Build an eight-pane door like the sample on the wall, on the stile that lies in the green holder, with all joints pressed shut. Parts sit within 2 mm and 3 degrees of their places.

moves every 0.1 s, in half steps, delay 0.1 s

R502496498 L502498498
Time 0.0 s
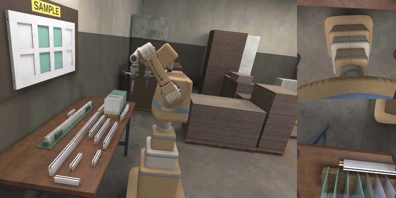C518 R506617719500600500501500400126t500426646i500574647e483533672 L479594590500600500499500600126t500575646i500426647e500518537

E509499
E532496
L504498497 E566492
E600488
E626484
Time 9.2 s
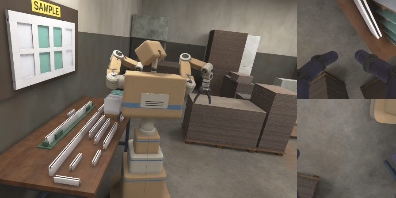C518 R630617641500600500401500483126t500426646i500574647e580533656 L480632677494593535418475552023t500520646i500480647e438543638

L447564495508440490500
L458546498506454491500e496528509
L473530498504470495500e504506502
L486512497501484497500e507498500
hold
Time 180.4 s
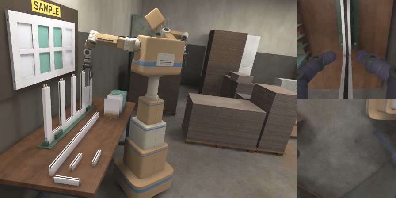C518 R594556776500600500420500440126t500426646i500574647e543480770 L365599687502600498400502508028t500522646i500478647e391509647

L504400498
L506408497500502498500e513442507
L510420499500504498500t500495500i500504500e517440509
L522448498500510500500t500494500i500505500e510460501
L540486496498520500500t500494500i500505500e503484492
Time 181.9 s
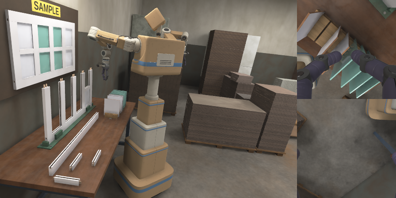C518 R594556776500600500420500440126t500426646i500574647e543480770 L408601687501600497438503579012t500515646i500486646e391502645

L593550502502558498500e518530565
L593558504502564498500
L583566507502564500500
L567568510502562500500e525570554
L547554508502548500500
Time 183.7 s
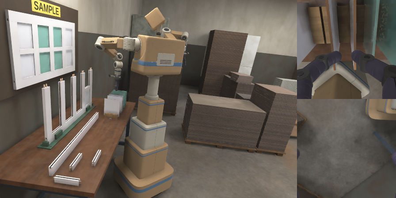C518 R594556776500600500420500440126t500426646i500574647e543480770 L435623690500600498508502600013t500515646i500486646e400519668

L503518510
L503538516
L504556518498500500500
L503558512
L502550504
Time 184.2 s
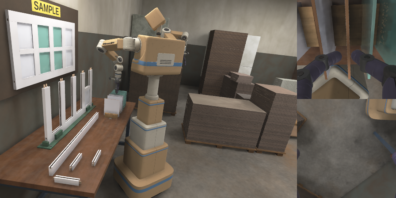C518 R594556776500600500420500440126t500426646i500574647e543480770 L435632694500600497508503600013t500515646i500486646e403525670

L502536498
L500526496
L500512496
hold
hold
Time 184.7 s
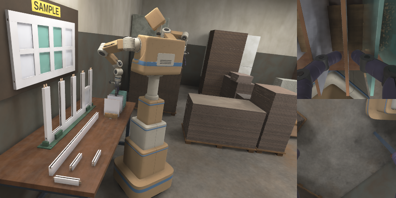C518 R594556776500600500420500440126t500426646i500574647e543480770 L435640694500600497508503600013t500515646i500486646e405532671

Lt500494500i500504500
hold
Lt500494499i500504500
Lt500494499i500505500
Lt500495500i500505500
Lt500494497i500510496
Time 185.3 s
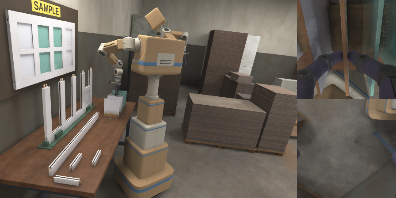C518 R594556776500600500420500440126t500426646i500574647e543480770 L435640694500600497508503600003t500508646i500489647e405532671

Lt500483490i500527484
Lt500473481i500541469
Lt500471479i500542466
Lt500471480i500542467
hold
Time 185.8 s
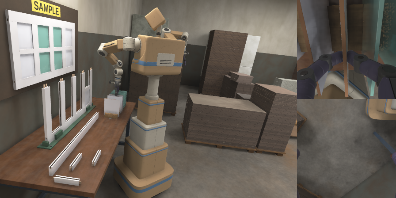C518 R594556776500600500420500440126t500426646i500574647e543480770 L435640694500600497508503600000t500505645i500491646e405532671

hold
L500484498
L500466498
L500440498
L500420500502500498500
L500406500
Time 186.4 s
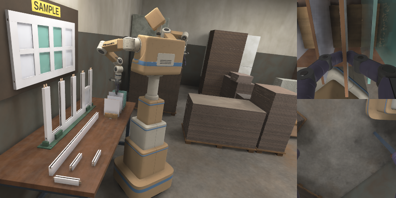C518 R594556776500600500420500440126t500426646i500574647e543480770 L435632694500600498508502600000t500505645i500491646e403528671

L500402500
L502402500
L502402500
L500402500
L500406498498498500500
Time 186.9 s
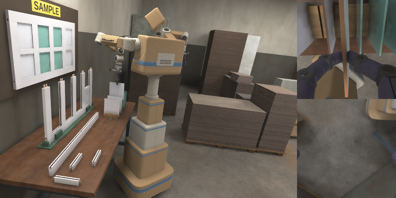C518 R594556776500600500420500440126t500426646i500574647e543480770 L435607695500600499508501600000t500505645i500491646e400511668

L497424494498490500500
L495444492498484500500
L491470491498478500500
L491488489498476500500
L493498491498484500500
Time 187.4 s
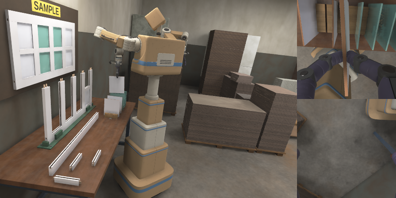C518 R594556776500600500420500440126t500426646i500574647e543480770 L434592694500600498496502600000t500505645i500491646e399499663

hold
hold
hold
R502494496 L502492498
R502480496e498486498 L502480498e493508495
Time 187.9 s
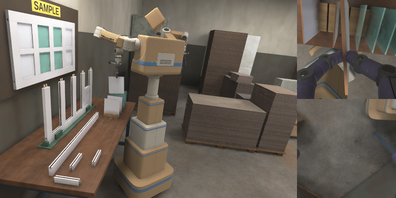C518 R594556776500600500420500440126t500426646i500574647e543480770 L433593693500600497491503600000t500505645i500491646e398499662

R500462498e496470498 L500462498e489508493
R500448498e496456498 L500450498e492500495
R500444496e496450496 L500444498e494490497
R502444496e498450496 L502446496e496480498
R502454498e498458498 L502454496t500472481i500543466e498470500
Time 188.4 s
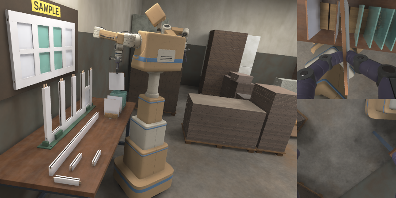C518 R594545776500600500420500440126t500426646i500574647e543471770 L433582693501600498491502600000t500505645i500491646e396499661

R502468498e498468504 L502468498e500472502
Le498486502
hold
hold
hold
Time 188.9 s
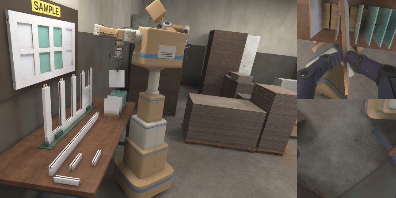C518 R594540776500600500420500440126t500426646i500574647e543464770 L433577693500600497491503600000t500505645i500491646e396494661

hold
L490490497500492500500e497484492
L476484498500484500500e494470482
L452472500500470500500e491452469
L430460502500456500500e492436457
L414450502500444498500e498428452
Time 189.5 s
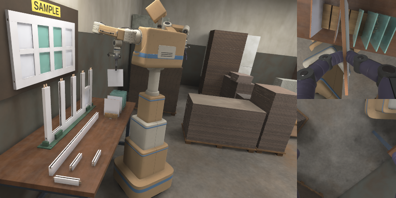C518 R594540776500600500420500440126t500426646i500574647e543464770 L428574693501600497479503598000t500505645i500491646e395489657

L404446502498438498500e502432454
L400442501498436500500e507438461
L399438497498436502500e507454467
L401432491498438502500e508462473
L400426483498438500500e510462479
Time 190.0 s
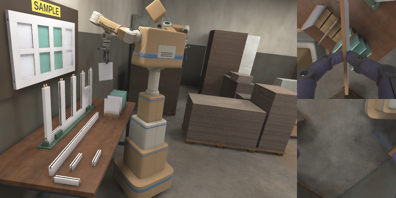C518 R594540776500600500420500440126t500426646i500574647e543464770 L403561694503600497432504573000t500505645i500491646e395472645

L403418474498440500500e515458485
L409416468498444502500e521456492
L416414461498448502500e526454500
L426420460498454502500e527458512
L437438465498462502500e520474524
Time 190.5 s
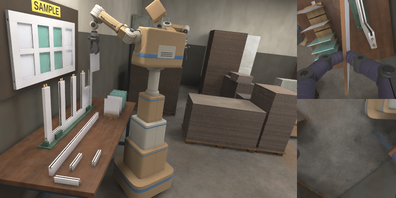C518 R594540776500600500420500440126t500426646i500574647e543464770 L378541688505600499404505529000t500505645i500491646e399462640

L448460475498472502500
L465496487498486502500
L477520494
L490530497t500473482i500543465
L500526498
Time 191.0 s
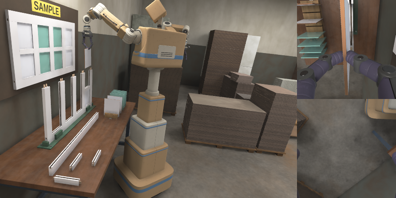C518 R594540776500600500420500440126t500426646i500574647e543464770 L366534683505600499400505508000t500505645i500491646e401460644

L506514499
hold
L504498498
hold
L504498498500498500500
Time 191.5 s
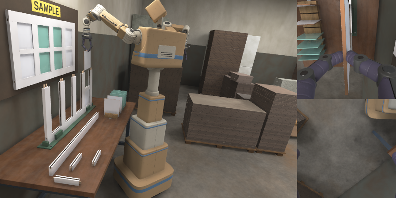C518 R594540776500600500420500440126t500426646i500574647e543464770 L365538683504600499400504508000t500506645i500491646e400462643

hold
L502500498496500500500
L502504502488500499500
L502510504488500499500
L504518504
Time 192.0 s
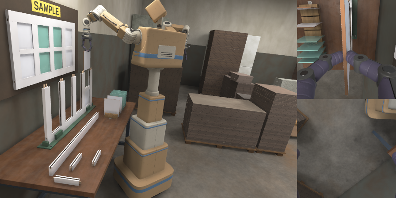C518 R594540776500600500420500440126t500426646i500574647e543464770 L365539683505600494400506507000t500506645i500491646e400462647

L504518500498500500500
hold
hold
hold
hold
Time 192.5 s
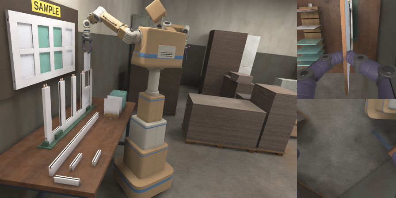C518 R594540776500600500420500440126t500426646i500574647e543464770 L365542683505600492400506507000t500506645i500491646e400464650

hold
hold
L506498495
hold
hold
hold
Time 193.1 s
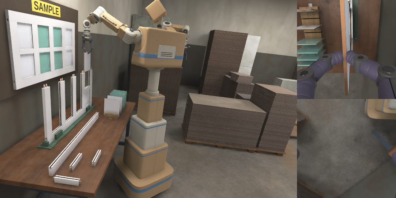C518 R594540776500600500420500440126t500426646i500574647e543464770 L365543683505600492400506507000t500506645i500491646e400464649

hold
L502500498
hold
L502502496
L502504496
L504506498
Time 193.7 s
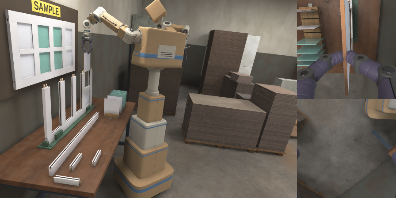C518 R594540776500600500420500440126t500426646i500574647e543464770 L365543683505600492400506507000t500506645i500491646e400465650

L504506498
hold
hold
hold
L504510498
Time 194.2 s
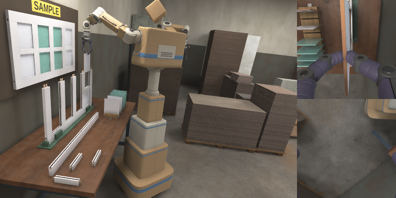C518 R594540776500600500420500440126t500426646i500574647e543464770 L365545683505600492400506507000t500506645i500491646e399465649

L504528500
L504556500
L502576498
L502592498500502502500
L504596498
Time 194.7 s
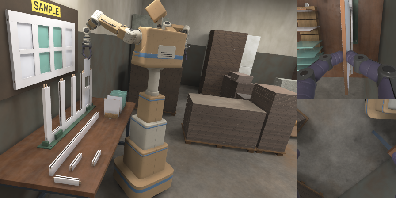C518 R594540776500600500420500440126t500426646i500574647e543464770 L365558683505600492400506507000t500506645i500491646e396471649

L504590498e483566508
L504580498e487564509
L504558498e491554507
L504536498
L502522498t500473483i500544464
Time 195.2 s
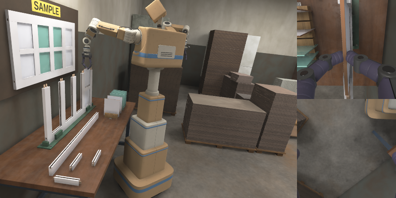C518 R594540776500600500420500440126t500426646i500574647e543464770 L365579683505600492400505508000t500506645i500491646e392486649

L502516498
L504510500500500500500
L504508498
L504504498
hold
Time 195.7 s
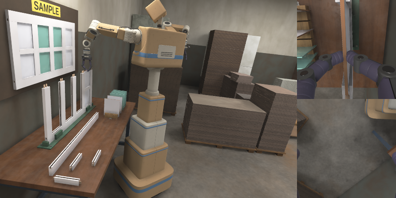C518 R594540776500600500420500440126t500426646i500574647e543464770 L365583683505600492400505508000t500506645i500491646e392490650

hold
hold
L502498498
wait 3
Lt500483491i500530481
Lt500497499i500506498
Lt500502500i500499500
Lt500504500i500497500
Lt500507500i500494500
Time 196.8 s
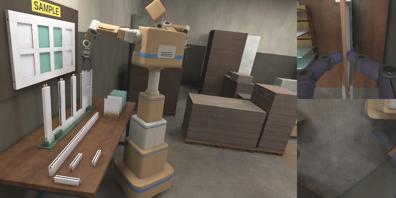C518 R594540776500600500420500440126t500426646i500574647e543464770 L365583683505600492400505508002t500508645i500489646e392490650

Lt500508500i500493500
Li500496500
hold
L504492498
L504480498
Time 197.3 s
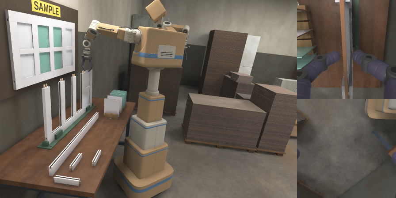C518 R594540776500600500420500440126t500426646i500574647e543464770 L365583683505600492400505508016t500516645i500484646e392490650

L504466498500498500500t500500501
L510448499500492500500
L522446500500484502500
L538468503500470502500
L555498511500456502500
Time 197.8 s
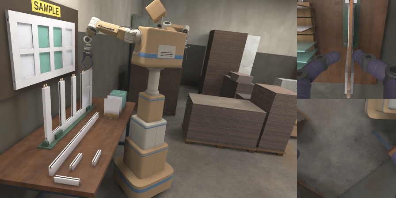C518 R594540776500600500420500440126t500426646i500574647e543464770 L367574684504600493400504500016t500517646i500484646e392485647

L568530524500448502500
L582550537500444504500
L588564544500440504500
L588566546500442504500
L578558541502450502500
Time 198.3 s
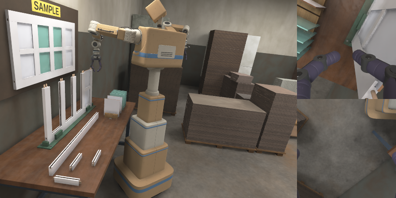C518 R594540776500600500420500440126t500426646i500574647e543464770 L386585692504600494412501453016t500517646i500484646e391491647

L563548535502458502500e512534539
L559546531502462502500e514528543
L561548533500462502500e520536546
L572558540500454504500
L584570545502444504500
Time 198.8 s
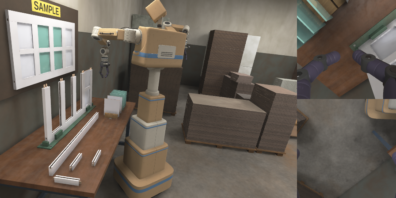C518 R594540776500600500420500440126t500426646i500574647e543464770 L403599702503600496435499424016t500517646i500484646e394500658

L588574546502440504500
L590578540502440504500
L581570529503446506500
L566558518502454504500
L545542508502468504500
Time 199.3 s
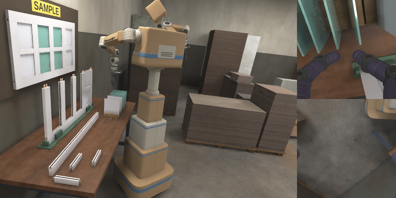C518 R595540776500600500420500440126t500426646i500574647e543464770 L424618713501600497480497402016t500517646i500484646e406518672

L524522502502482502500
L510508499
L504502498500496500500
hold
hold
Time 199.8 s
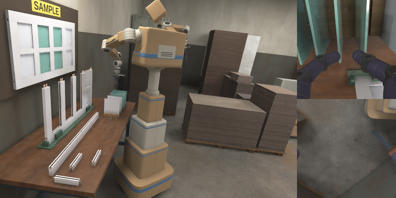C518 R594540776500600500420500440126t500426646i500574647e543464770 L429623714500600497493497400016t500517646i500484646e411524675

L500506502
L501518508
L501538514
L501552516502502500500
L501556508
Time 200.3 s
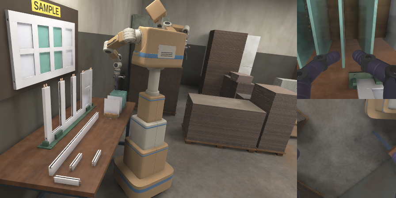C518 R595540776500600500420500440126t500426646i500574647e543464770 L429629716500600497493497400016t500517646i500484646e414526677

L500548500
L500536498
L500524496
hold
L500502496
